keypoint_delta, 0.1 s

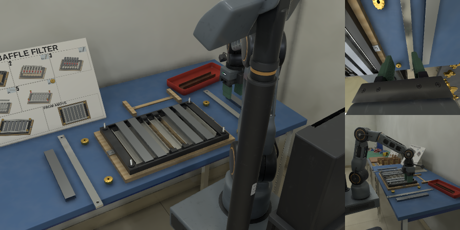R 226 675 1158, 0 100 -2, 86 1 51, 42. Base. Camera 766, 1 56 83, 100 -1 0

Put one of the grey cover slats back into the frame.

R550508528500500502500500502 B500500500
